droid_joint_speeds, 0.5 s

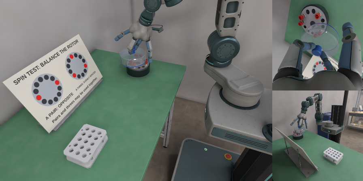R joints 46 -61 -1 116 10 42 -78, 578 -55 176, 41 -2 -91, 7 100 1, 25, tips 0 -23 156, 103 0 153, 0 22 157, -101 0 154. Torso joints 588. Camera 218 687 610, 33 -68 -65, -91 -40 -4

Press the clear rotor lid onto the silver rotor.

[0.28, 0.02, 0.15, -0.04, -0.11, -0.13, -0.11, 0.93, 0.000, 0.000, 0.000, -0.009, 0.000, 0.006, 0.000, 0.000, 0.000, 0.003, 0.000, 0.001, 0.000]
